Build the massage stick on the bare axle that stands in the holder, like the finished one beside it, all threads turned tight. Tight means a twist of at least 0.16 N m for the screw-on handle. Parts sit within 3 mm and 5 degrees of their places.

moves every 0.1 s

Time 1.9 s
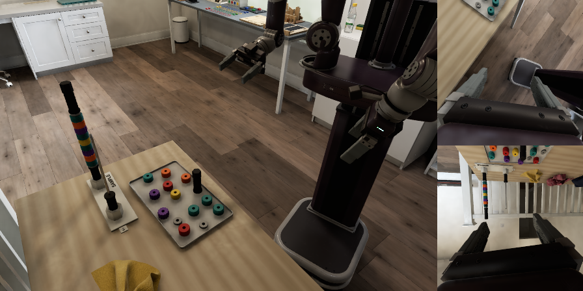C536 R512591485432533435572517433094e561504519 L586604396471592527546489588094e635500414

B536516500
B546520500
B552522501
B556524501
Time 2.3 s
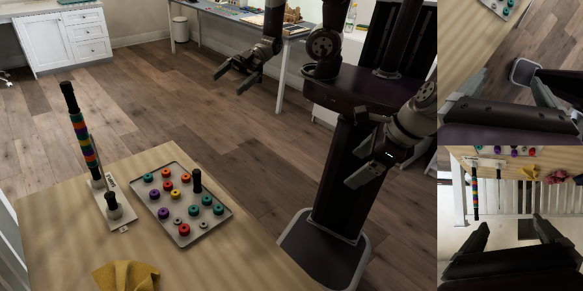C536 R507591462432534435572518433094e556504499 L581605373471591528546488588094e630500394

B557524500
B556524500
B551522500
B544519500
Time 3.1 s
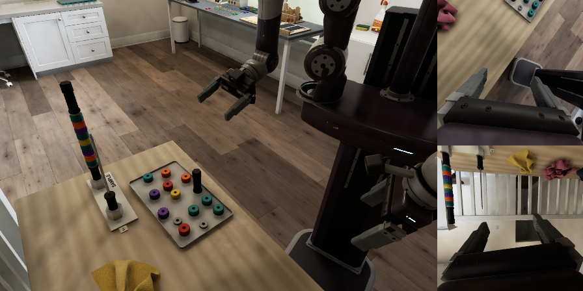C536 R498591427432534435572518433094e547504463 L572605339471591528546488588094e621500358

hold
hold
hold
hold
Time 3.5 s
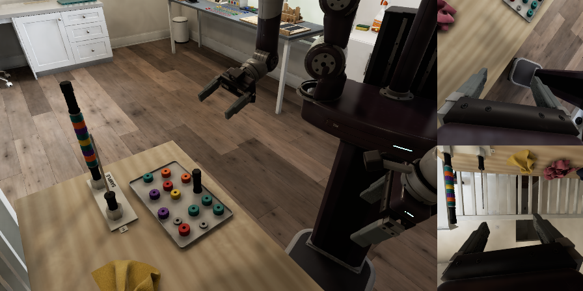C536 R498591429432534435572518433094e546504463 L572604340471592528546488588094e621500358

hold
hold
hold
hold
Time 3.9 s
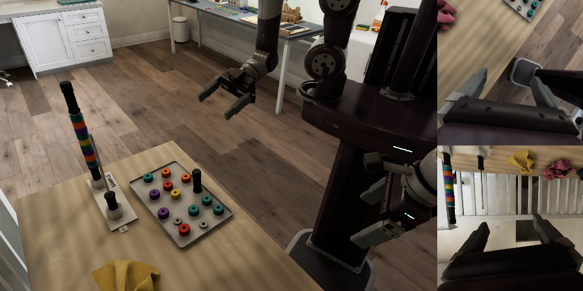C536 R498591428432534435572518433094e546504463 L572604340471592528546488588094e621500357

hold
R500500501
R496503504501503499500
R491507509501506497500
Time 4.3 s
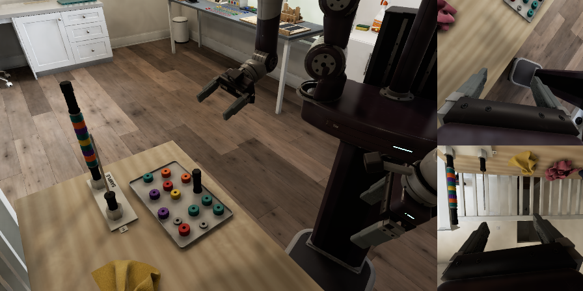C536 R496592430430535437571517431094e546504463 L572604340471592528546488588094e621500357

R485511515502510495500
R480516522503514493500e497504497
R476519528502518492500e497507496 Le501501501
R474522533502522491500e495508495 Le500499500
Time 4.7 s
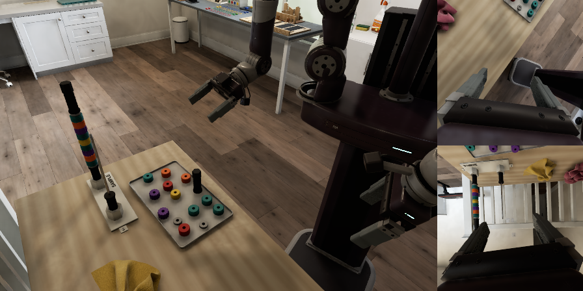C536 R486600439423544454555513418094e544507462 L572604340471592528546488588094e621501358

R474524538501526489500e492508494 Le499498499
R475527541499529487500e492509493 Le499498499
R479528542496533486500e492511491
R484529541493536486500e492512490 Le501501501
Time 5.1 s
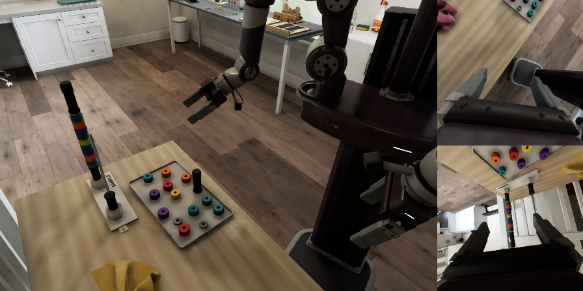C536 R475612457419558487516501401094e540511460 L572605340471592528546488588094e621500358

R490530537490538486500e492513488 Le500500500
R497530529487540486500e492513487 Le499498499
R504532518483542486500e492514486 Le499498499
R508532506479542487500e493515486 Le498499499
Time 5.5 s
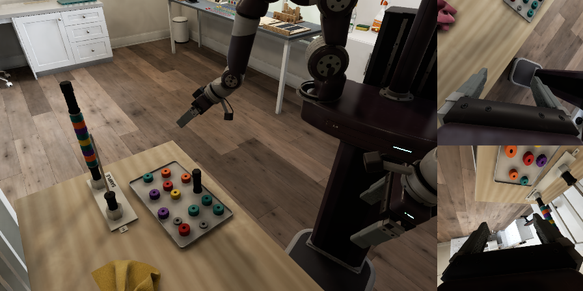C536 R474625467435574516457481412094e536518455 L572604340471592528546488588094e621500357

R511532492475542489500e494516486 Le500499499
R512530477472540490500e495516486 Le500500499
R511528464470539491500e496516486 Le500500500
R508523453468536492500e497515486 Le499500500
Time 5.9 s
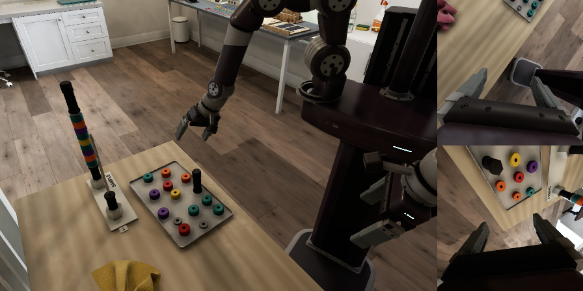C536 R477639455456589512414463464094e534525449 L572604340471592528546488588094e621500357

R504518444466534493500e499515487 Le499500500
R499511439466532494500e500515488 Le500500500
R495504436466529496500e502514489 Le500500500
R492498438467525497500
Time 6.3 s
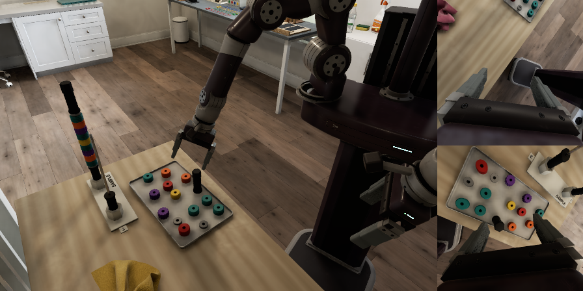C536 R476643428463592484409468525094e533531443 L572604340471592528546488588094e621500357

R488492441468522498500
R488489448471519498500
R488486455474517498500
R490486464478513499500
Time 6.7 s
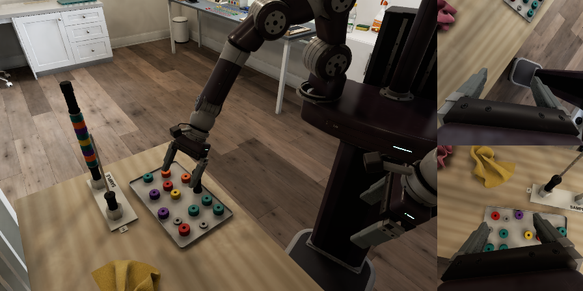C536 R471639406459581459419489558094e534536439 L572604340471592528546488588094e621500357

R491487472482510500500e501507496
R493489480487507500500e499503497
R496492489492504500500
R499495496496502501500
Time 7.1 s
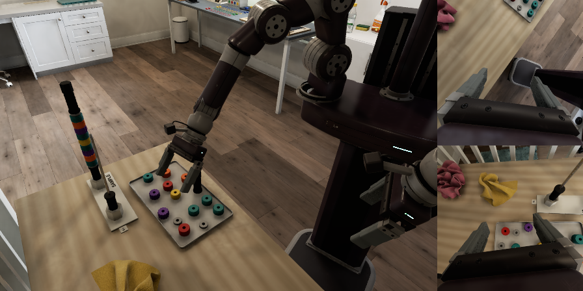C536 R468635399455574449425500566094e534538438 L572604340471592528546488588094e621500357

R501498499
hold
hold
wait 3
R502497501
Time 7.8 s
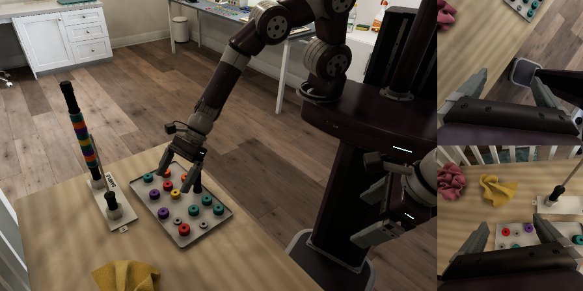C536 R468635398454573449425500567094e535538438 L572604340471592528546488588094e621500357

hold
hold
hold
R501508501500501500460
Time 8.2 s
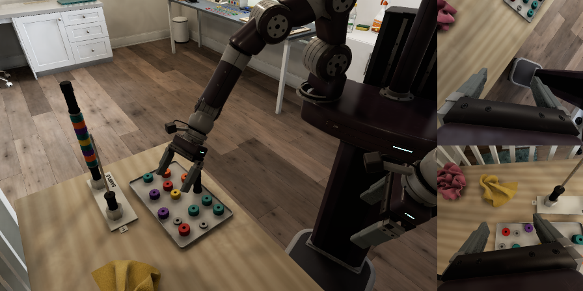C536 R468635399454573449425500567094e535538438 L572604340471592528546488588094e621500357

R501519501500503500460e493514497
R502534501500506500460e489524494 Le500500500
R501545501500508500480e487533492 Le499500500
R501550502500508500500e487539491 Le499500500
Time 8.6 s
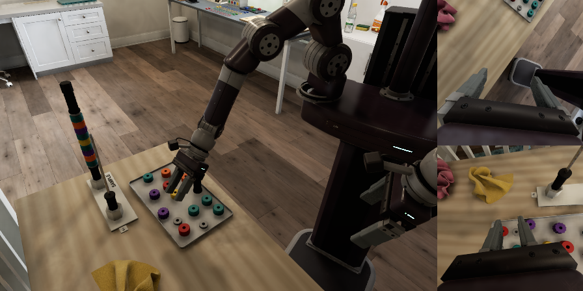C536 R468651399451573453432501573034e531548436 L572604340471592528546488588094e621500357

R502548502500507500500e487539491 Le500500500
R502538502500505501500e491532494 Le500500500
R502525502
R502513501
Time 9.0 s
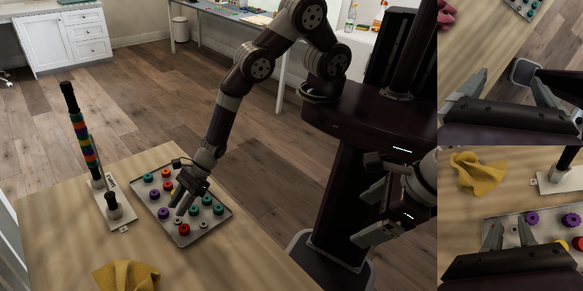C536 R468666399448573456436501577034e527561433 L572604340471592528546488588094e621499357

R502505501
R501501500
hold
hold
hold
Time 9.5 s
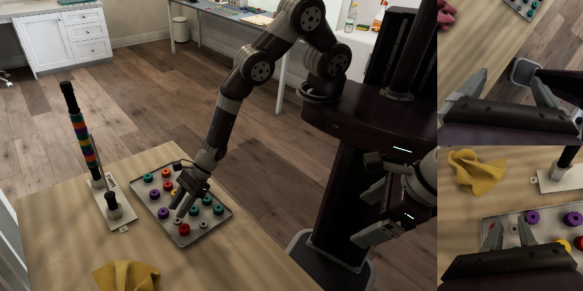C536 R468668399448573456436500577034e527563433 L572604340471592528546488588094e621500357

hold
R499504501
R497511501500501500500
R498513501
R500513500
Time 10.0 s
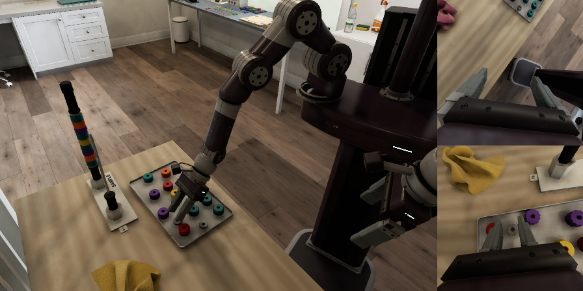C536 R467672399448573456436501577034e525567433 L572604340471592528546488588094e621500357

R500512500
R501512500
R501509501
R501506501
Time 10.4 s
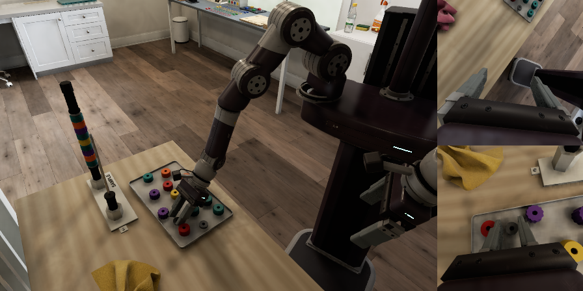C536 R467677399448573456436500577034e525572433 L572604340471592528546488588094e621500357

R501502500
hold
hold
R501499501500500500466
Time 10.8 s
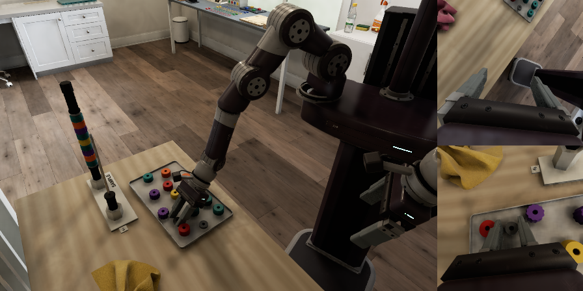C536 R466678399447573456437500577034e525573433 L572604340471592528546488588094e621500357

hold
hold
hold
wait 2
R501491500
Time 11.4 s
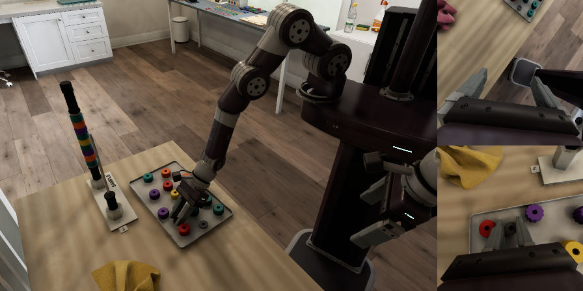C536 R467678399447573456437500577027e525573433 L572604340471592528546488588094e621500357

R501480500
R499466500
R497457501
R490451503500501500500
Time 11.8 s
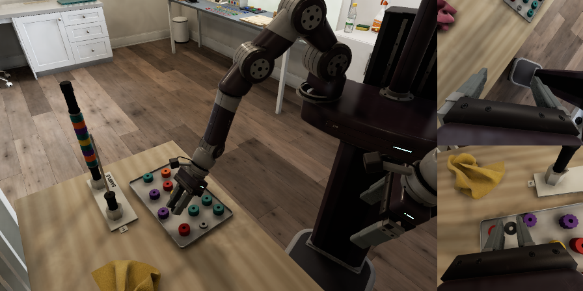C536 R465663400447573457437500578027e526562434 L572604340471592528546488588094e621500357

R484450506
R479451507500501500500
R477452508500502500500
R477452508
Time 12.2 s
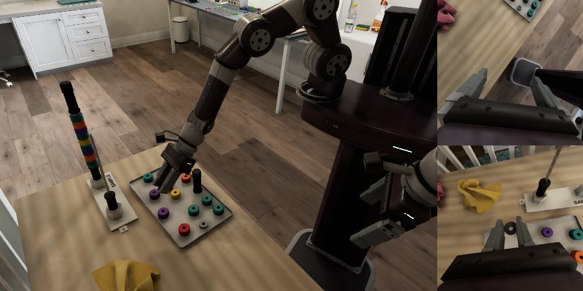C536 R458645403446573458439500579027e525545436 L572604340471592528546488588094e621500357

R477451509500501500500
R477451509500502500500
R476451508
R477452508500502500500
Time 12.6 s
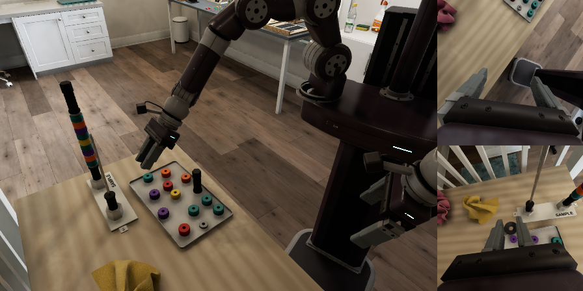C536 R446622407445573459441500580027e523529438 L572604340471592528546488588094e621500357

R477452508
R477452509500502500500
R476453508500502500500
R472458506
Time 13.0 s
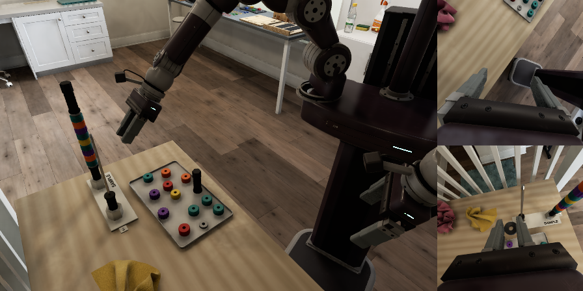C536 R436602410445573461443501582027e521516440 L572604340471592528546488588094e621500357

R467465504500501501500
R469475503500501501500
R476485501
R485492500
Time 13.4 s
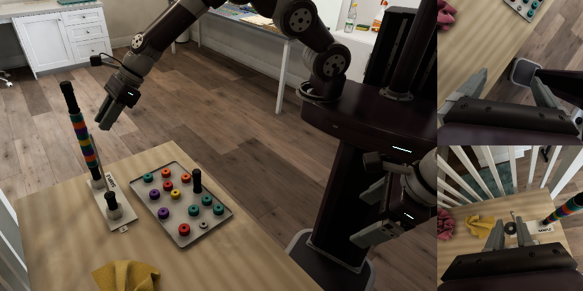C536 R424594411444574461443500582027e516516441 L572604340471592528546488588094e621500357

R492495499
hold
R500498500
hold
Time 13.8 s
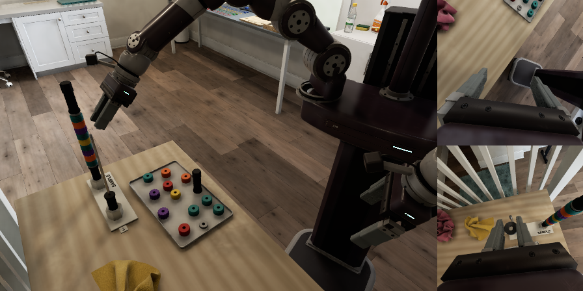C536 R422593411444573462444500583027e515517441 L572604340471592528546488588094e621499357

hold
hold
R502498500
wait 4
R496499496501500499500
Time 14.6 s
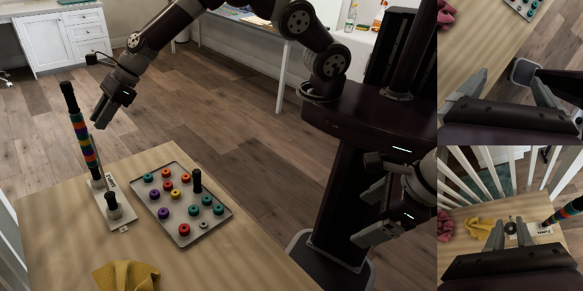C536 R422593411444573461444500583027e515517441 L572604340471592528546488588094e621500357

R490500492501500498500
R487501490502500497500
R487502491502500497500
R492503494502500497500
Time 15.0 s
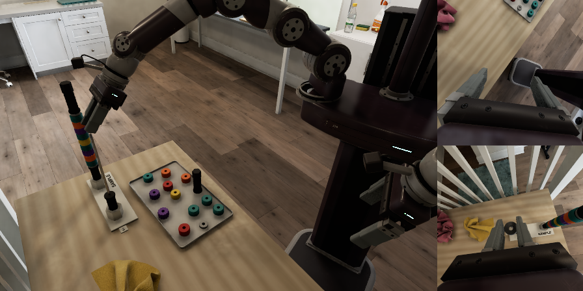C536 R417594407447577464443500582027e510523438 L572604340471592528546488588094e621500357

R497503497502500497500
R500502499502500498500
R501503500502500498500
R502503500
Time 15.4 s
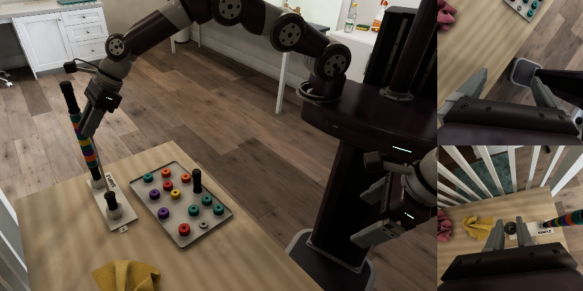C536 R415596407451580466444500583027e508527437 L572604340471592528546488588094e621499357

R502504500
R501504500
R500505500
R501506499
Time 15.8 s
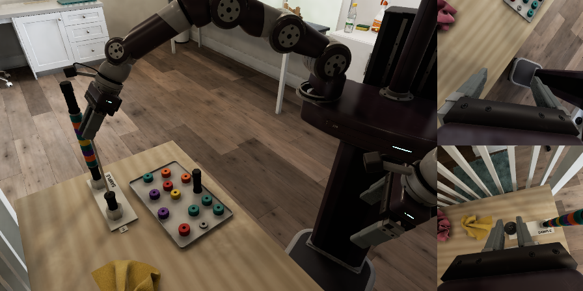C536 R415598406451580466444500583027e507529437 L572604340471592528546488588094e621499357

R501506500499500501500
R501504500
hold
hold
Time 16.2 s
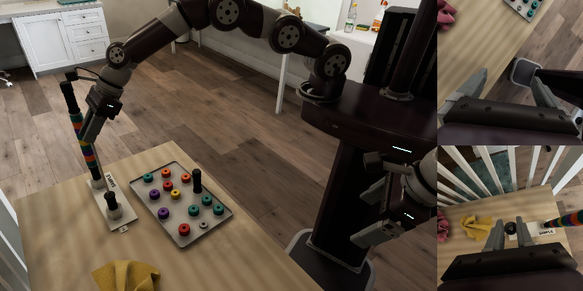C536 R415601406450580466444500583027e507529437 L572604340471592528546488588094e621500357

R502498500
hold
hold
R502498500
R502498499
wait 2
R502498500
hold
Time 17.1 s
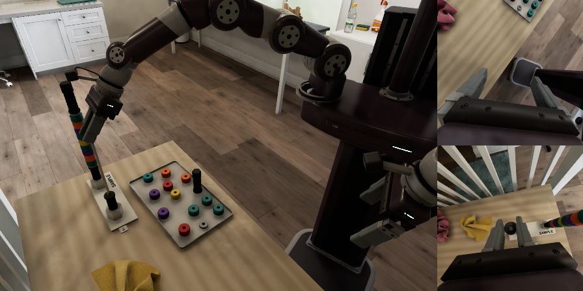C536 R415601406450580466444500583027e507529437 L572604340471592528546488588094e621500357

R502500500499500502500
R503503500497500504500
R503511501496500506500
R503522502497500506500
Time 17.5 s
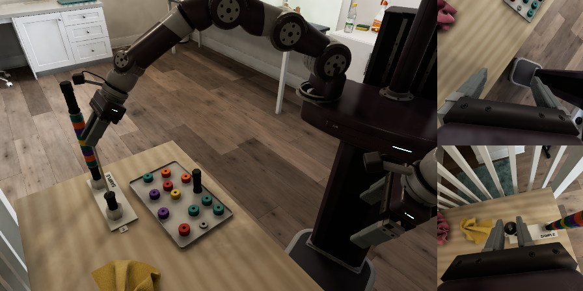C536 R416604406446575462443500582027e508529437 L572604340471592528546488588094e621499357

R503532502498500504500
R503538502
R503541501
R503541500
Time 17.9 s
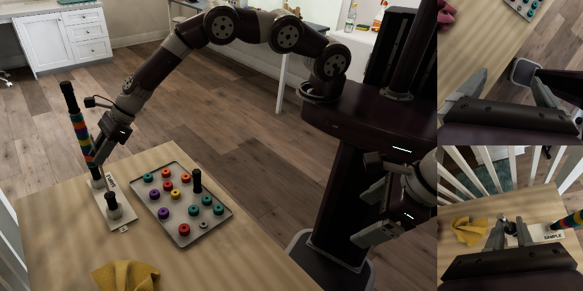C536 R416622406444573461443500582027e505538437 L572604340471592528546488588094e621500357

R502541500
R502541500
R502541500
R503541500
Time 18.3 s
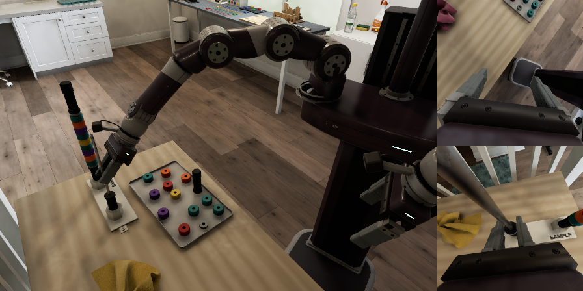C536 R416640406444573461443500582027e502553437 L572604340471592528546488588094e621499357

R503537500
R503529500
R503519500
R503510500
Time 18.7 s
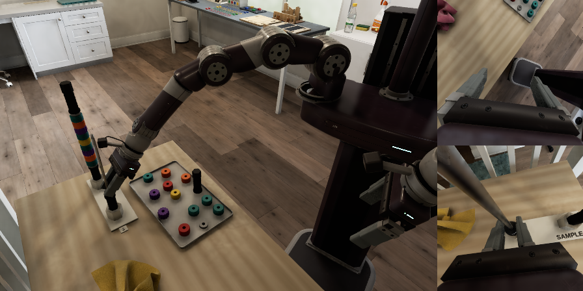C536 R416652407444573461443500582027e501565437 L572604340471592528546488588094e621499357

R503504500500500500518
hold
hold
hold
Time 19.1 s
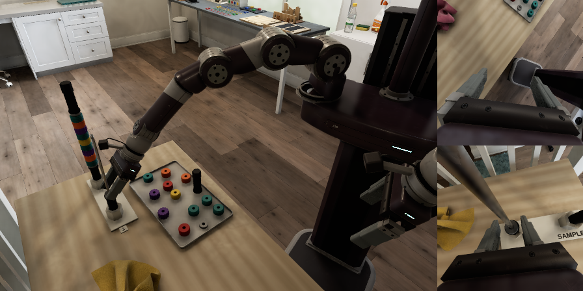C536 R416653407444573462444500583045e501566437 L572604340471592528546488588094e621499357

hold
hold
R508495504
R516491509
R527486517
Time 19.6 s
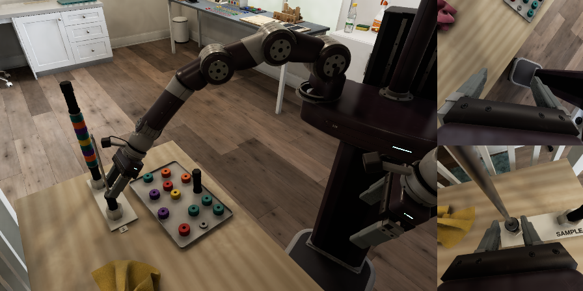C536 R419651408444573462444500583045e503563438 L572604340471592528546488588094e621499357

R538484522
R547486520500499500500
R552490514500498499500
R554494508500497499500
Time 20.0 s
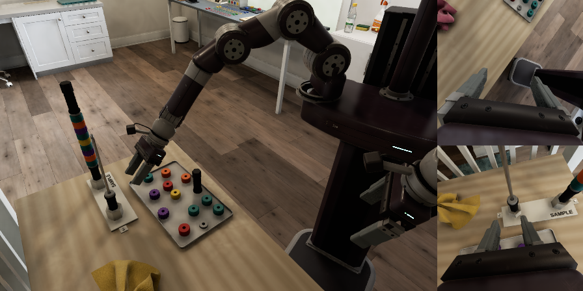C536 R437646416444573461443500582045e514551443 L572604340471592528546488588094e621500357

R555498504500497499500
R556499503500497500500
R556500503500496500500e527486504 Le500500500
R557500503500496499500e520483504 Le500500500
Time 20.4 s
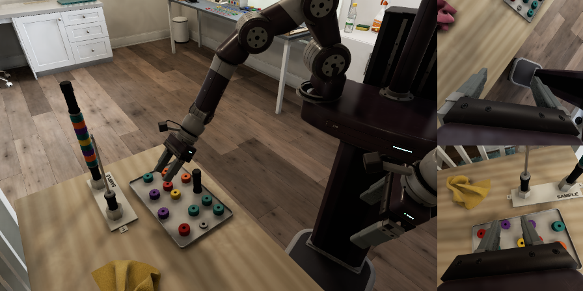C536 R460646418445573459439499579045e528545445 L572604340471592528546488588094e621500357

R556500503500497499500e515483503 Le500500500
R555502503500497500500e509487503 Le500500500
R552508503499497500500e502494503 Le500500500
R540524502500497499500e489513502
